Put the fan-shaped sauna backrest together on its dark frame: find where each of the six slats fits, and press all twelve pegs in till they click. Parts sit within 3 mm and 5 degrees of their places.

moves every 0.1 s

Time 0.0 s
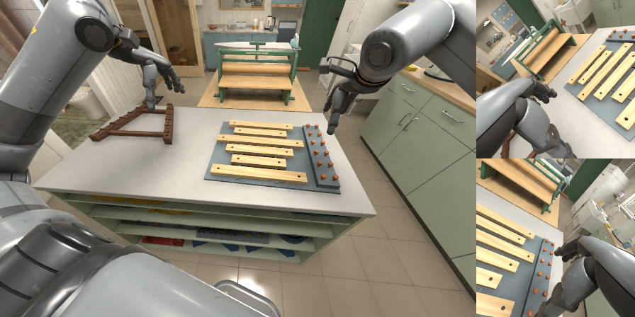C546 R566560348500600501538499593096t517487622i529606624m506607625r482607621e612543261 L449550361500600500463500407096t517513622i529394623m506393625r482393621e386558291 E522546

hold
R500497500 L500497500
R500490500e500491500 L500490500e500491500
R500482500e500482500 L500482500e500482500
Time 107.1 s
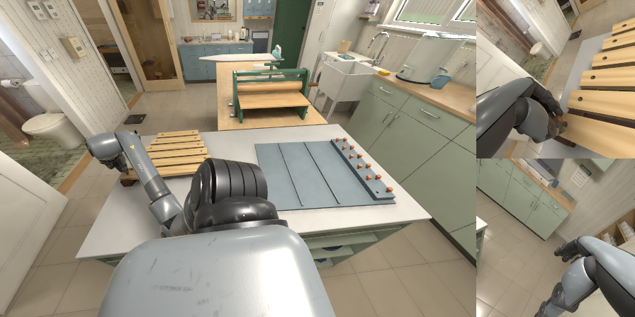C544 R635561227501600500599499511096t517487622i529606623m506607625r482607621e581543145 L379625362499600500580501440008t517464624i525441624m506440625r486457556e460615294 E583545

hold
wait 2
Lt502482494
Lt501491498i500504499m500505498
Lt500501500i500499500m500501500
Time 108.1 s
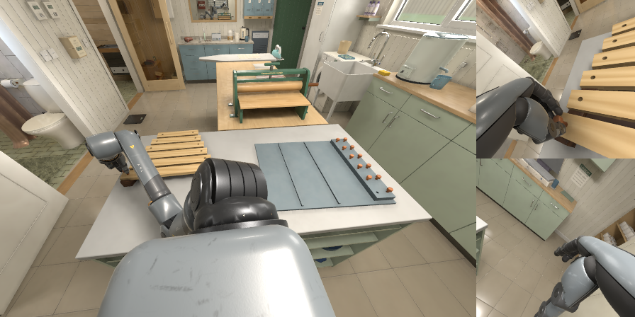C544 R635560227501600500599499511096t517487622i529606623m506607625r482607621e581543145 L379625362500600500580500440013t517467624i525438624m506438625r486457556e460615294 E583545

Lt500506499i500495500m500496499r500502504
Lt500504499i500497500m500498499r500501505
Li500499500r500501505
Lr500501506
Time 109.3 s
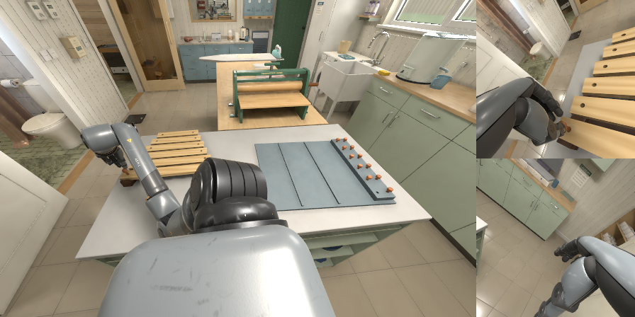C544 R635560227501600500599499511096t517487622i529606623m506607625r482607621e581543145 L380619363500600500580500440009t517466623i525441625m506441624r487460567e457613296 E583545

L500502500t500497500i500505500m500505500
L500503500t500497500i500505500m500505500
L500505500t500497500i500505500m500505500
L500508500t500497500
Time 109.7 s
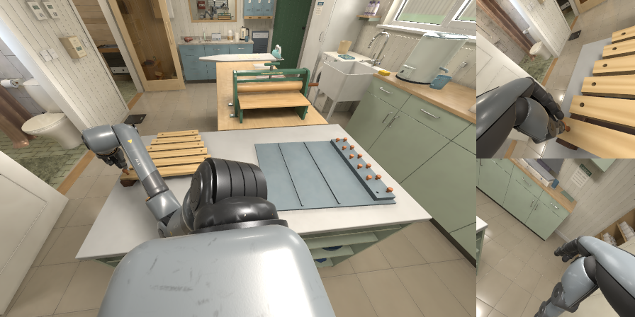C544 R635560227501600500599499511096t517487622i529606623m506607625r482607621e581543145 L380621364501600500580500440000t517463623i524447625m506447625r487460567e458614296 E583545

L500510500t500497500
L500511499t500497501
L500513499t500496500
L500514500t500498499i500502499m500499501
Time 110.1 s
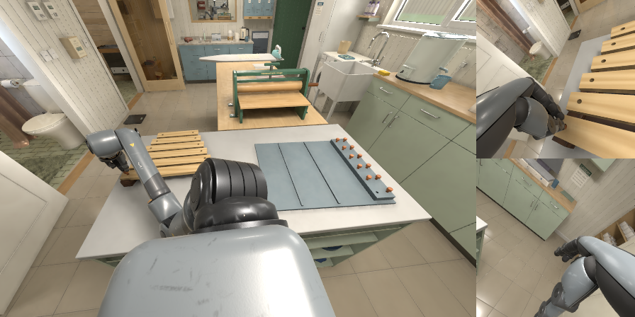C544 R635561227501600500599499511096t517487622i529606623m506607625r482607621e581543146 L380624364500600500580500440000t517461624i524448625m506452622r487460567e459615295 E583545

L500515500t501490496i500506498m500502500r500500498
L500519500t502482493i499511496m500505498r500500497
L500521500t502479492i499511496m500506498
L500519501r500500497
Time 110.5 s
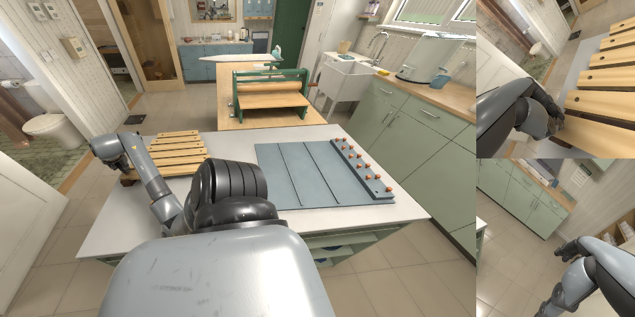C544 R635561227501600501599499511096t517487622i529606623m506607625r482607621e580543146 L379628364500600500580501439000t517460623i524450625m506454621r487460564e460615295 E583545

L500514500m500504499r500500497
L500511499
Lr500500497
Li499511496
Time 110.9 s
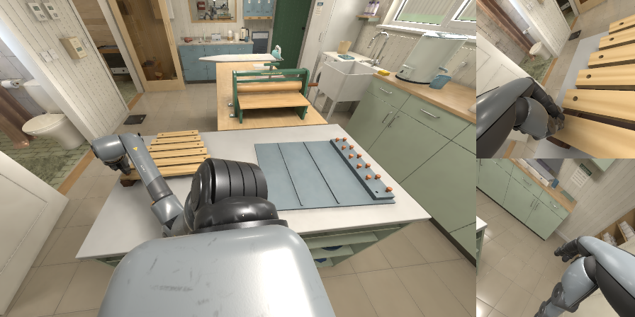C544 R635561227501600501599499511096t517487622i529606623m506607625r482607621e580543146 L380629364499600501580501439000t517459623i524450625m506455621r487460561e460616295 E583545

Lr500500497
L500501500r500499497
L502486501499501499500
L514477507500504499500t502485494i499507497m500501499r500499500
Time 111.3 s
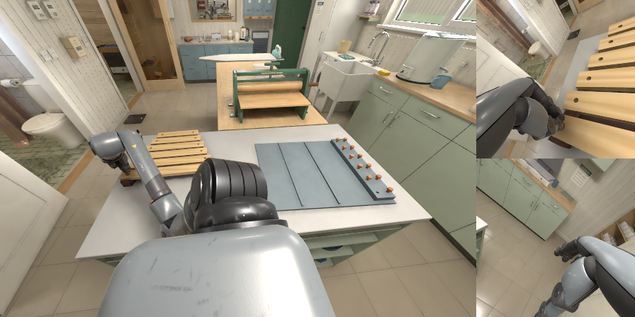C544 R635560227501600500599499511096t517487622i529606623m506607625r482607621e581543145 L381625364500600500579499438000t517459623i524451625m506454622r487459557e460615294 E583545

L533478515500508500500t501497498i500495501m500492502r500501504
L546487519500510500500t500509500i501487501m500483503r500501508
L551494521500511500500t500513500i501485500m500482502r500501508
L552498521500512499500t500512501i501487499m500486501e521509504
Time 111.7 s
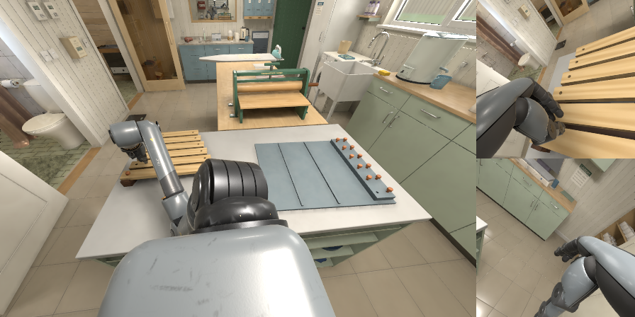C544 R635561227501600500599499511096t517487622i529606623m506607625r482607621e581543145 L401620373500600500568500427013t517468623i525440625m506438624r487460565e464617296 E583545

L551499520500513499500i501492499e521508504
L552500519500513499500
L552500518500512499500
L553499516500513500500
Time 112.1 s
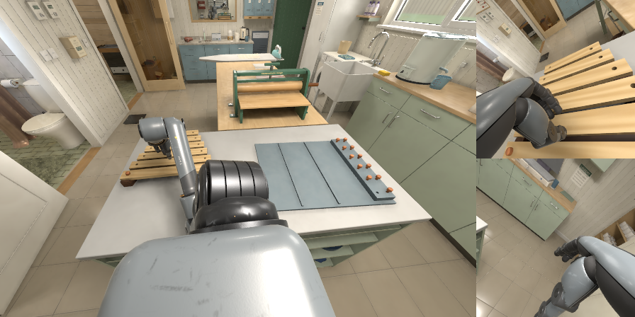C544 R635561227501600500599499511096t517487622i529606623m506607625r482607621e581543145 L425620381500600500553499415022t516472624i525434624m506434624r487460567e474621297 E583545

L554499515500513500500
L554499515500513499500
L553499514500513499500
L553499512500513499500
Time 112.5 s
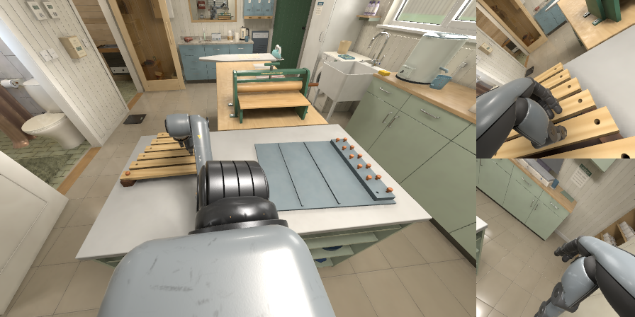C544 R635561227501600500599499511096t517487622i529606623m506607625r482607621e581543145 L449619387500600500535500406022t516473624i525434624m506434624r487460567e481623297 E583545

L554500510500513499500
L555499509500513499500
L555499508501513499500
L555499507501514499500
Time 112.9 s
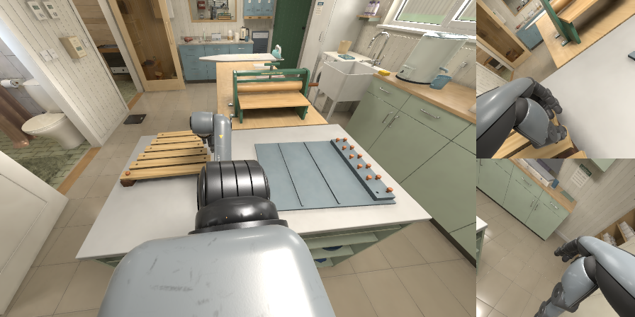C544 R635561227501600500599499511096t517487622i529606623m506607625r482607621e581543145 L473619391501600500515500401022t516473624i525434624m506434624r487460567e488624297 E583545

L555499505500514499500
L555499504500513500500
L555499503500513500500
L555499502500514499500
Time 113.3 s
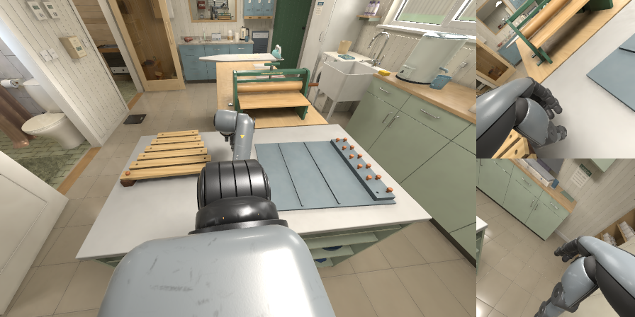C544 R635561227501600500599499511096t517487622i529606623m506607625r482607621e581543145 L498619392500600500495500400022t516473624i525434624m506434624r487460567e495625298 E583545

L555499500500514499500
L555499498500514499500
L555499497500513499500
L555499496500513499500
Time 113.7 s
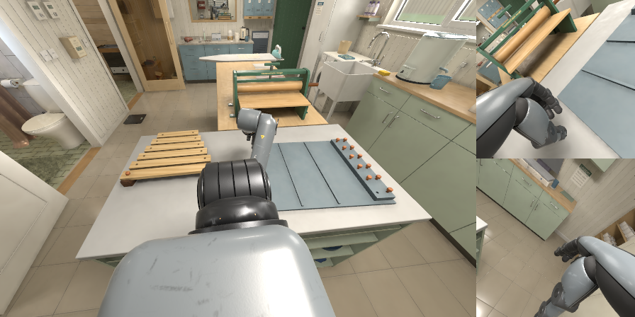C544 R635561227501600500599499511096t517487622i529606623m506607625r482607621e581543145 L523619391501600499474500403022t516473624i525434624m506434624r487460567e502624299 E583545

L555499494500514499500
L555499492500514500500
L555499491501514500500
L554499490501513499500
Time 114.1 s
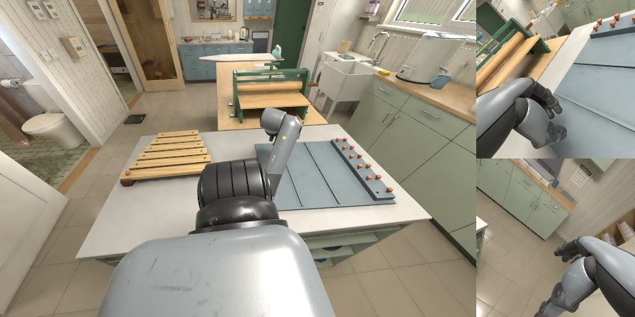C544 R635561227501600500599499511096t517487622i529606623m506607625r482607621e581543145 L547618387500600500454500411022t516473624i525434624m506434624r487460567e509623301 E583545

L554499489500513499500
L554498487500514499500e503497512
L553498486500514499500e492497519
L552499484500513499500e501495515
